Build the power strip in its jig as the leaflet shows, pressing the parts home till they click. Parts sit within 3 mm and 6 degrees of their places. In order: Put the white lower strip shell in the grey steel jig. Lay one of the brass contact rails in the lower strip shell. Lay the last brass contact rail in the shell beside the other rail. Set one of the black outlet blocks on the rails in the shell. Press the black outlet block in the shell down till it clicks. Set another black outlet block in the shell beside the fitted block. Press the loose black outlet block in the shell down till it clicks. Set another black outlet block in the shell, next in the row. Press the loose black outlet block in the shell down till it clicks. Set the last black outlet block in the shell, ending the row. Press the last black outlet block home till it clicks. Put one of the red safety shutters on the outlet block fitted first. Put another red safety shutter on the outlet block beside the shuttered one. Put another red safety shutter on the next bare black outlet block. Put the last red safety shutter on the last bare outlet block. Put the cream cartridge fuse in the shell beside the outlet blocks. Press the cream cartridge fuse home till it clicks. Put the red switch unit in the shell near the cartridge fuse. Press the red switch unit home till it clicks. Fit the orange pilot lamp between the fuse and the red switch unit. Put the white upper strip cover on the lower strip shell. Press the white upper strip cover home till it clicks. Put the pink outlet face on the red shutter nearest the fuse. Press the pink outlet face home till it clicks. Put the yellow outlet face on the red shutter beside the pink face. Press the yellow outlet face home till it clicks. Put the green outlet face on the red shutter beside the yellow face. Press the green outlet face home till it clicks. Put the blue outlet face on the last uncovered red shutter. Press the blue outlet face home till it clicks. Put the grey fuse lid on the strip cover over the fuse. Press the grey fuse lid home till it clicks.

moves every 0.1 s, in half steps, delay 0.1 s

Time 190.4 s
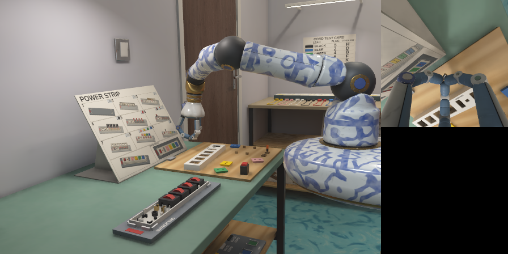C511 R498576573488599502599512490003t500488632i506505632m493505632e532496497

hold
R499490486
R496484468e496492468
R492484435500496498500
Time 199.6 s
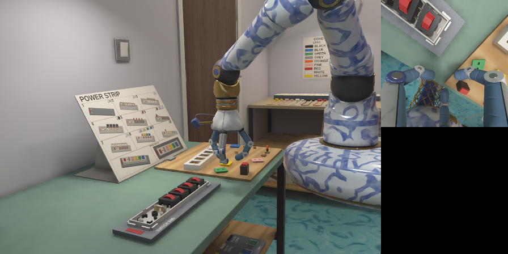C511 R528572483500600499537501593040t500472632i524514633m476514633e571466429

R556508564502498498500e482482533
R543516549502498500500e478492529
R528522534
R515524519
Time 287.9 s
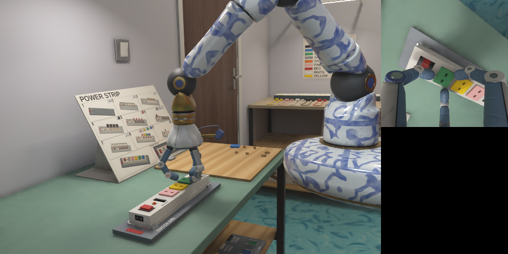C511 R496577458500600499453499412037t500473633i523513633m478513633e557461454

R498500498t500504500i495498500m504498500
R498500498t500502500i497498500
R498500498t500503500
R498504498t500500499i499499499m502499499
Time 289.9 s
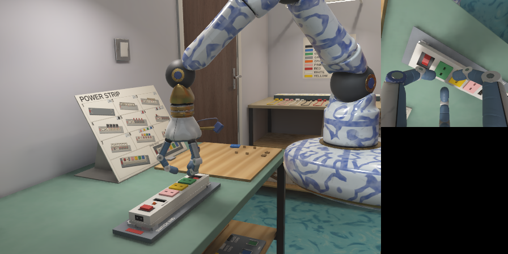C511 R495571458500600499453499412041t500471634i524514634m476514634e559459453

hold
hold
R505494514
R512488533
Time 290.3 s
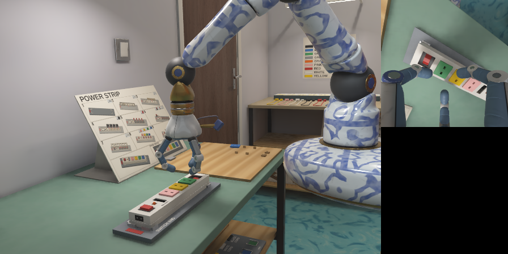C511 R496570458500600500453500412051t500467634i529517634m471517634e560458454

R522488559
R533494584e510478533
R538498598
R540498601500498500500
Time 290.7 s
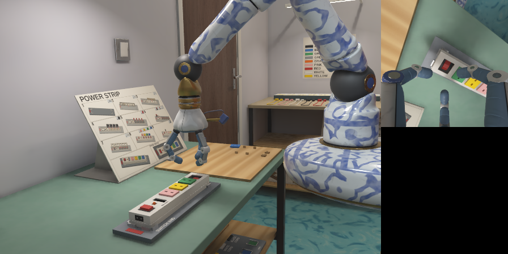C511 R501568472500600499453499412051t500467634i529517634m471517634e562454459

R540500601
R540500601502498498500
R540500601502496498500
R540500603e503494542
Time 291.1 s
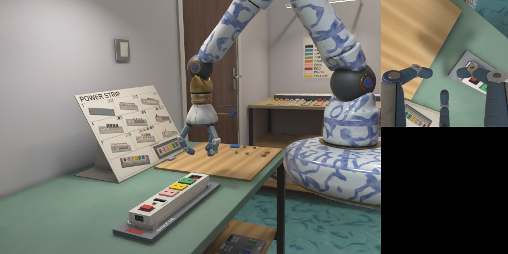C511 R509568493500600500454500411051t500467634i529517634m471517634e564450470

R540498603e502496540
R540498603500498500500e501496544
R540500601
R540500601502498500500
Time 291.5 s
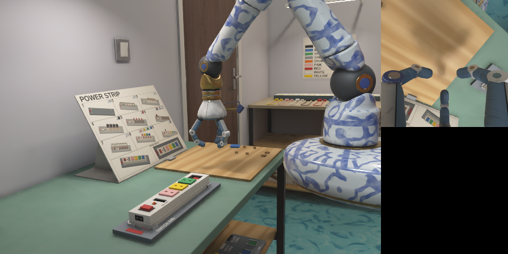C511 R518568515500600499456499410051t500467634i529517634m471517634e565449480

R540500601502498498500
R540500603
R540500603500498500500e495510550
R540498601
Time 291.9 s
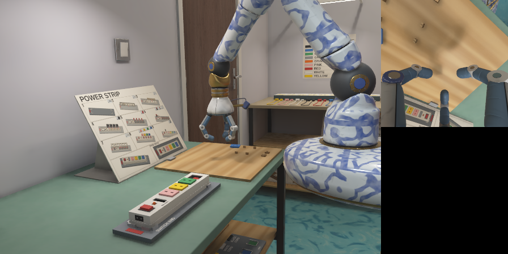C511 R526568537500600499457500410051t500467634i529517634m471517634e565450491

R540500601502498500500
R540500603502496500500
R540502603
R538504598e495526556
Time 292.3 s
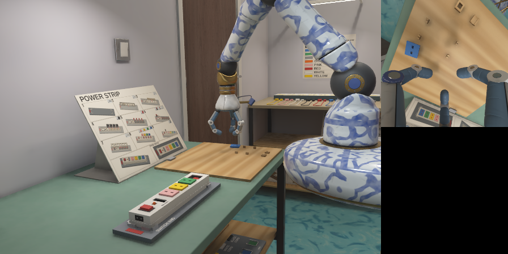C511 R535568559500600499459499409051t500467634i529517634m471517634e564453503

R535518588
R530534574502498500500
R521544551
R510546527
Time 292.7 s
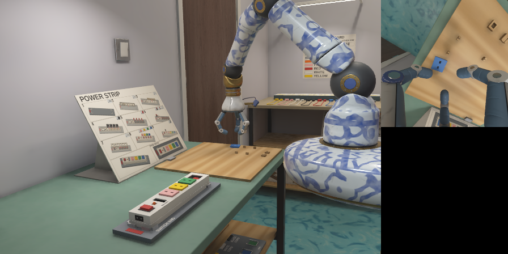C511 R542573577500600500460500408051t500467634i529517634m471517634e563459515

R504540508
R500528502
R500516500
hold
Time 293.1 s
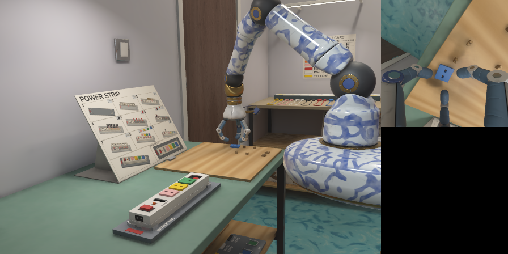C511 R542581579500600500460500408051t500467634i529517634m471517634e561464521

hold
hold
R500506498
R500512498
R500516500
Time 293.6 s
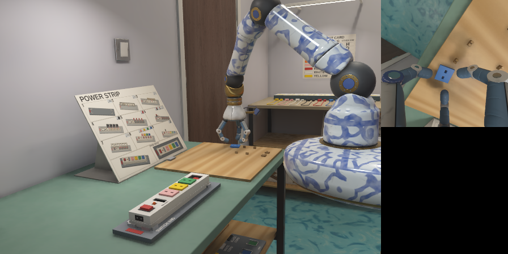C511 R542582579500600500460500408051t500467634i529517634m471517634e561465521

R500518500
R498516500
R498512500t500503498i497498498m502499498
R500506502500494500500t500503499i497498499m502499499
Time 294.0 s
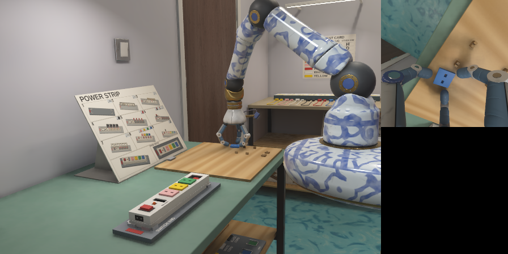C511 R542585579500600500460500408051t500467634i529517634m471517634e560466523

R502502504500488500500t500504498i494497498m505497498
R502500504500482500500t500499501i499500500m500500499
R502500504500480500500t500501499i497498498m503498498e500502502
Rt500499500i501501500m499500500
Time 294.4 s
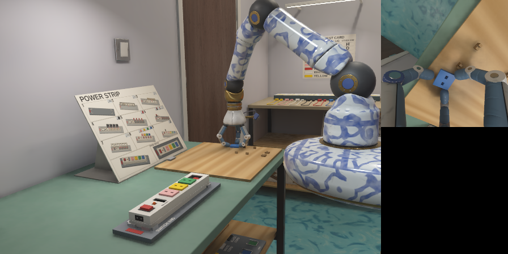C511 R542586579500600500468500405043t500470633i525514632m474515633e561467524

R500500502500496500500
Ri502501501
Rt500503500i497497500m504498500
hold
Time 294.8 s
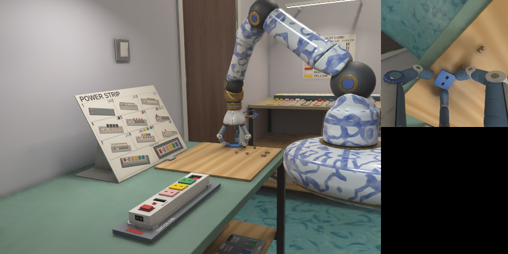C511 R542586580500600500473500404044t500469632i525516632m474515632e560467524

Rt500504500i499499500m502500500
Rt500505500i501500500m500501500
hold
Rt500503500
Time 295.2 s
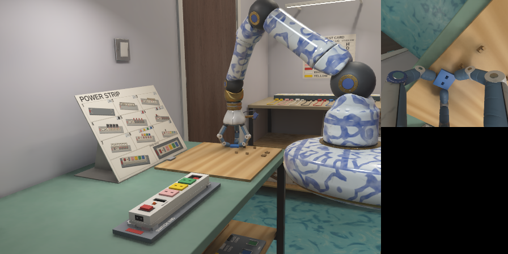C511 R542586580500600500473500404040t500474632i525515633m474514633e560467524

Rt500503500
hold
Rt500502500
Rt500502500
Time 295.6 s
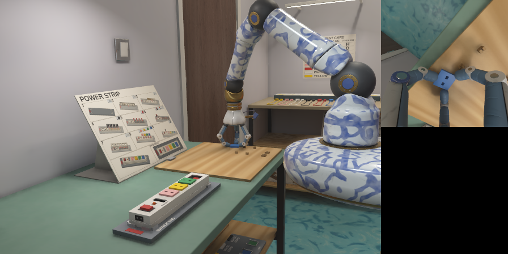C511 R542586580500600500473500404037t500478632i525515632m474514633e560467524

Rt500499500
Rt500499499i498498499m504498498
Rt500501499i495496498m507496497
Rt500503498i493495497m509495496
hold
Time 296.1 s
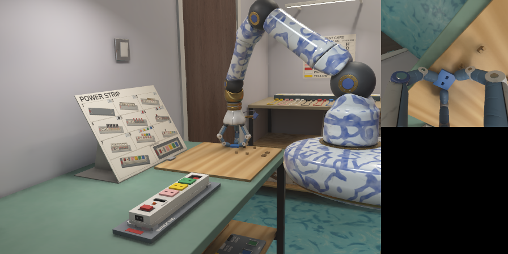C511 R542586580500600500473500404037t500478632i525515632m474513633e560467524

hold
Rm509497496
hold
R500494500
R500482500
R500468500i493497497m507497497
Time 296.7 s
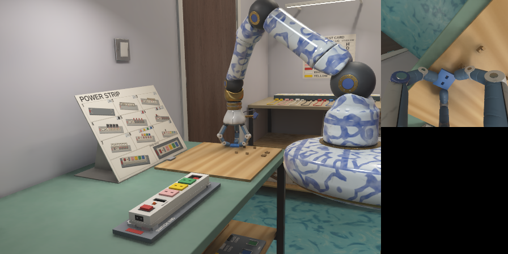C511 R542585580500600500473500404037t500478632i525514632m475513633e561467524

R500456500t500502499i494498498m506498498
R500454500
R500460500m506498497
R500474500
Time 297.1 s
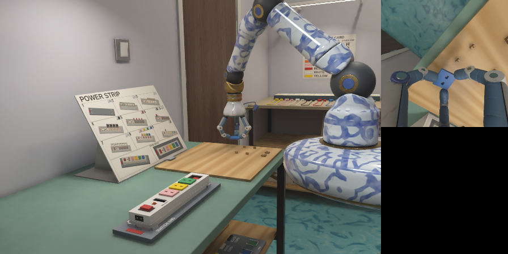C511 R543576580500600500473500404037t500478632i525514633m475513633e563463521

R500488500
hold
hold
R495494486
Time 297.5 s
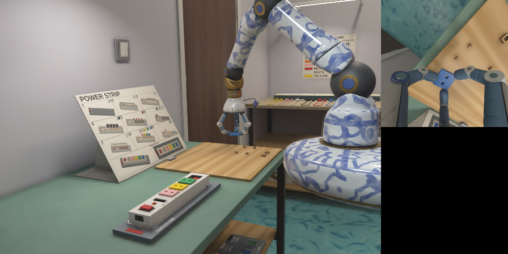C511 R543574580500600500473500404037t500478632i525514633m475513633e564461519

R488486469i494499497
R479486443
R469492418500502500500e493476445
R464496404500506500500t500501499m506497497e492476437
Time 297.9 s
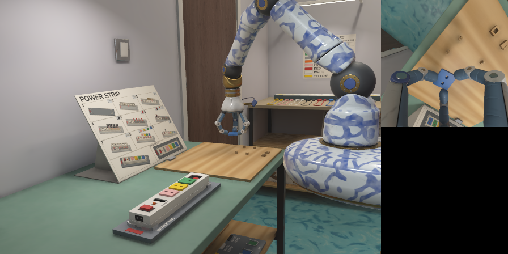C511 R539572571500600500473500404037t500478632i525514632m475513633e564458515

R462500398498508500500e494478438
R464500400498508500500t500502499i493498497
R462500400498506500500m508497497
R462500400498506498500t500503498i492497496m508497496
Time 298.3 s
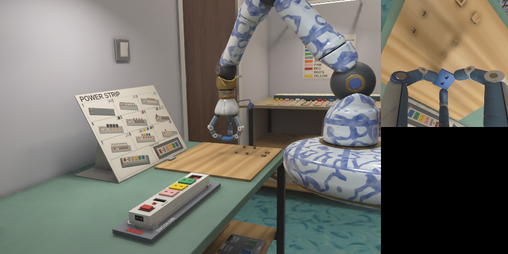C511 R531572550500600500467500405037t500478632i524514632m474513633e563453502

R462500400498506500500i493498497
R462500398498508500500t500502499i494499498m506498497
R464498398498508500500i493498497m507497497e500494442
R464500400498508500500t500503499m508497496e498498442
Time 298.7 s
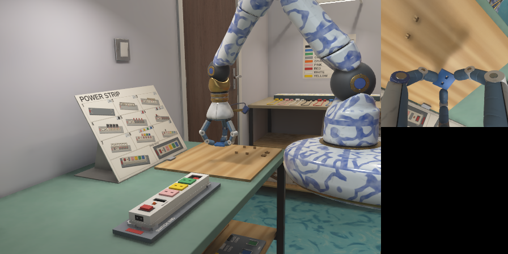C511 R523572528500600500462500407037t500478632i524514632m474513633e563450490

R462500398498508500500i492497497
R462500400498506500500
R462500400498506500500t500503498
R464500400498508500500i492497496m509497496
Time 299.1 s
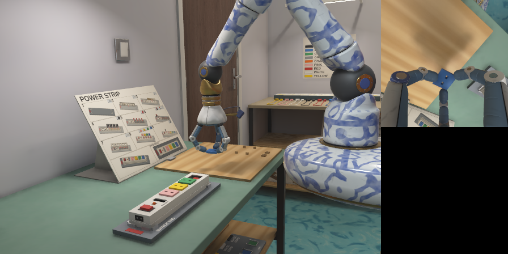C511 R516572506500600499458499409036t500478632i524514632m474513633e563450478

R462498400498508500500e497508448
R462498400498506502500e497510446
R464500402500506502500
R469502416
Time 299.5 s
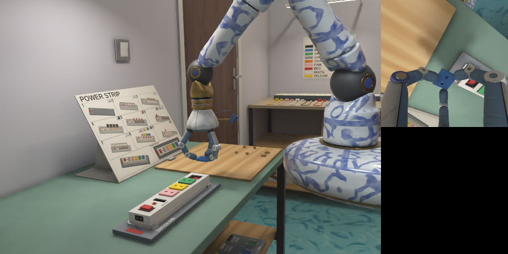C511 R508572485500600499453499412036t500478632i524514632m474513633e562452467

R474504432498502500500
R481506449t500502499i493498497m507497497
R486510461t500501499i494499497m506498497
R491512475
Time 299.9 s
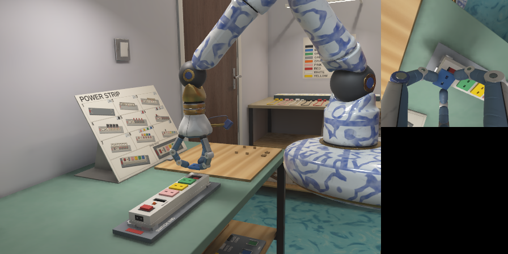C511 R503573471500600498451499413037t500478632i524514633m474513633e561455460

R495514486
hold
R500502498
R500500500
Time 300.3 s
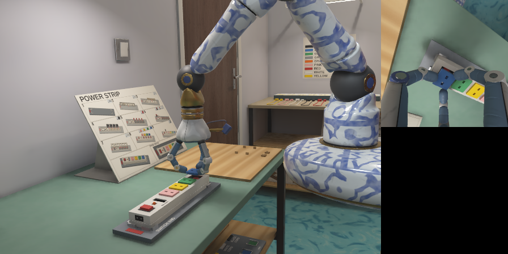C511 R502575468500600498451498413037t500478631i524514632m474513633e560457459

hold
Rt500501500
R502504500502498500500
R502506500502496500500
R500510500
R500510502m507499497
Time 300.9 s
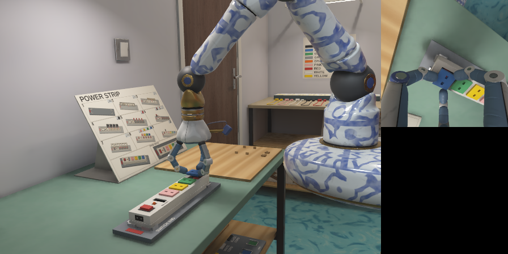C511 R502576468500600499453499412037t500478632i524514632m474512633e559457458

R500510500
R500508500
hold
Rt500502499
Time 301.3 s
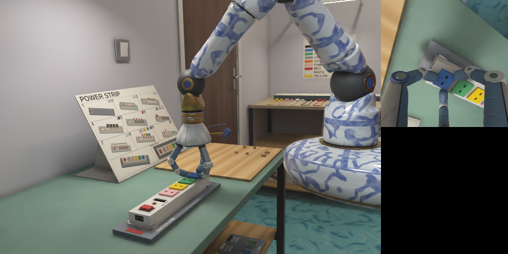C511 R502578468500600499453499412037t500478632i524514632m474513633e558458458

Ri493498497m508498497
Rt500503499i492497497m508497496
Rt500502499i494498497m507498497
Rt500501500i498499499m502499499
Rt500499500i501500500m499500500
Rt500498500i501501500m499501500
Rt500497500i502501500m498501500
Rt500497500i503502501m497502501
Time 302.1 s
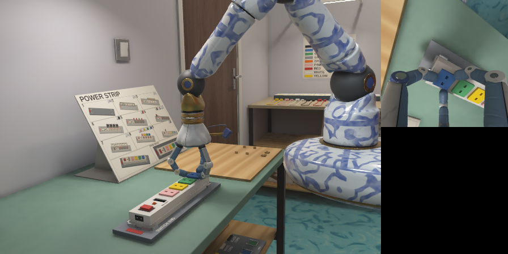C511 R502578468500600499453499412038t500477631i525514632m474513633e558458458

Rt500495500
Rt500495501i501500500m500501500
Rt500496501i499500500
Ri499500500
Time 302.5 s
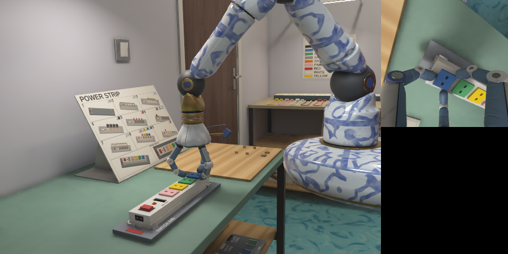C511 R502578468500600499453499412045t500472632i528516633m472515633e558458458

R500498500t500498500m501501500
R500494500t500499500
R500488500502502500500t500504500i498498500m503499500
Rt500510500i493496500m508496500
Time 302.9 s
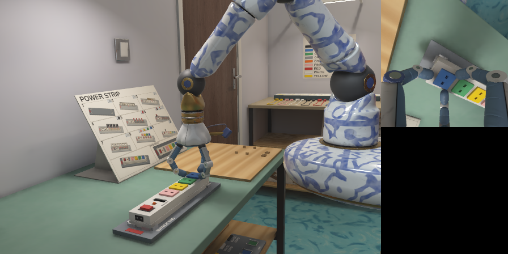C511 R502577468500600499453499412046t500469632i527516633m473516633e558458458

R498496498t500506500i490494500m510494500
R496500496t500504500i496497500m505497500
Rt500503500i495497500m505497500
R498500498
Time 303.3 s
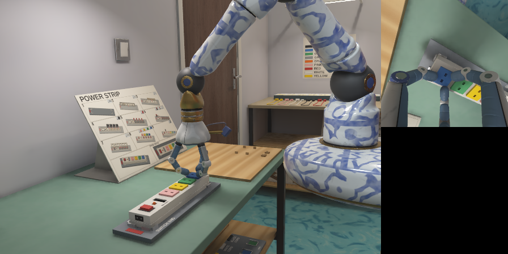C511 R501577468500600500452500412028t500477632i519511633m481511633e559457458

R498500498t500503500
R500504498t500500499i498499498m503498498
R500510500t500502498i495497497m505497497
R500516500t500501500i500501500m499500500
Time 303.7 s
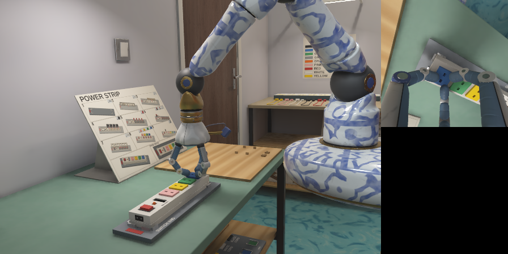C511 R501577467500600500452500412021t500480632i516509632m485509632e559458457

R500518500i501501501
R500522500t500500503i503502503m496502503
R500526500m496502503
R500526498t500498503i503501503m497501503
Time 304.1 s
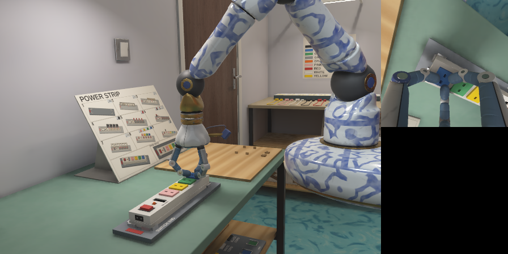C511 R501578468499600500452499412018t500482630i514509630m486509630e558458457

R500524498t500500501i499499501m500499501
R500512498t500502500i497497499m503497499
R500500498t500503500i495497499m505497499e502500494
R502490500e506496494
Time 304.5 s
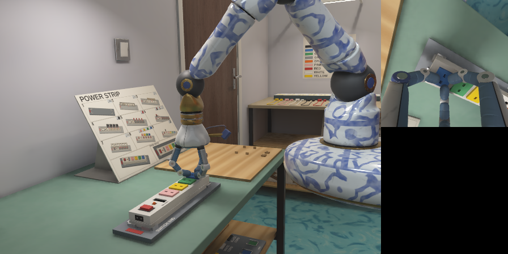C511 R501578467500600500452500412015t500482629i513507629m487507629e558459457

R502482500t500502500m502499499
R500472500t500499501i502501501m498501501
R500468500t500494502i508504503m492504503
R500472500t500491503i511506504m489506504
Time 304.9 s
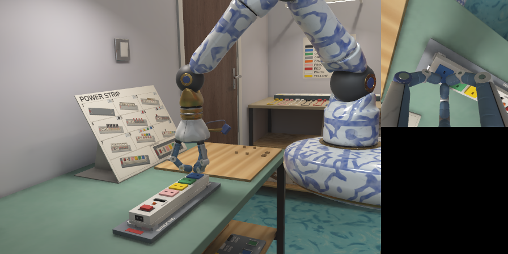C511 R501574467500600500452500412011t500484630i511506629m489506629e560457457

R500478500i509505503
R500488500
hold
Ri501501500m499501500
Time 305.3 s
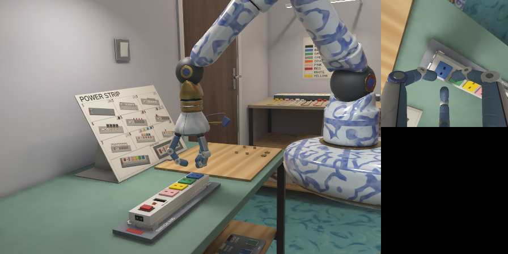C511 R501570467500600500452500412032t500475633i521512633m479512632e562455457

hold
R500498502t500503500i498499500m502499500
R497496514t500504499i497498499m503498499
R492494532t500502500i498499500m502499500
R484494559502496500500t500501499i498499499m502499499
R479498581504494502500t500499500i500500501m500500501
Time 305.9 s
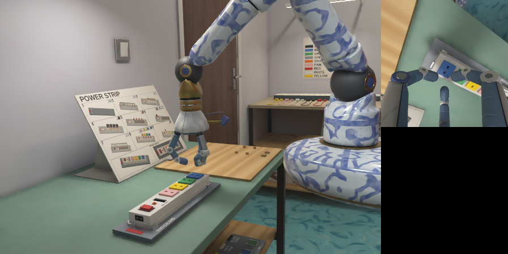C511 R500569471500600500452500412027t500478632i519511632m481511632e562455459

R476502593504494504500
R476504599504492504500e474512538
R476504601504492504500e474514538
R476504601504492506500e475516543
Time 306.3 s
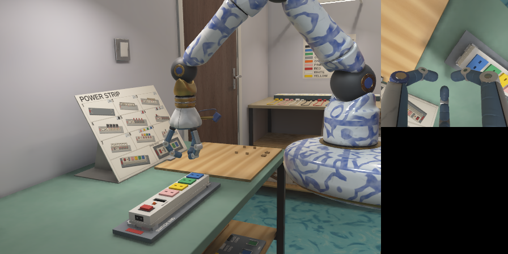C511 R495570489498600502457501410028t500478632i519511633m481511633e557457467

R476504603504492506500
R474502601504492506500
R476502599504492506500
R476504601504492506500
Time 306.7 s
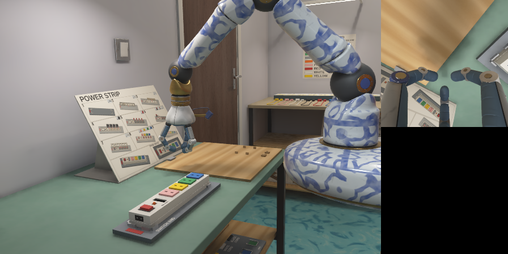C511 R490570511494600504462501407028t500478632i519511633m481511633e551460477

R476506601504492506500
R474506599504492506500
R479512589504492504500
R481520577504494504500
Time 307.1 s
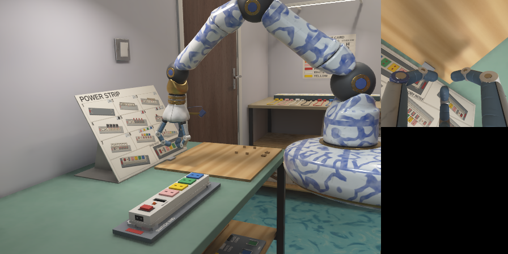C511 R484571532490599505468502405028t500478632i519511633m481511633e547466490

R487530555e480534531
R492534534
R495532514
R498526506
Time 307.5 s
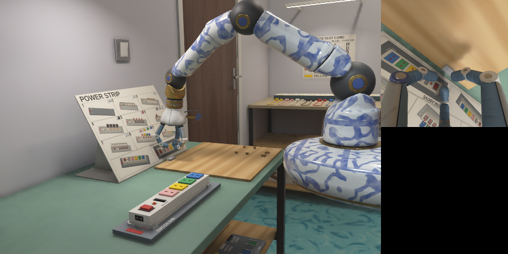C511 R481577545489599506470503405028t500478632i519511633m481511633e543473498

R500516500
hold
hold
hold
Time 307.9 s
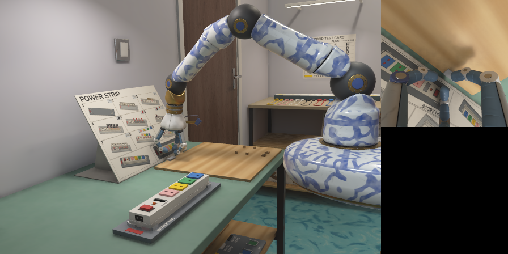C511 R481581545488599507470503405028t500478632i519511633m481511633e542475499

R502506500
R504514500500500502500
R502518500
R502518498
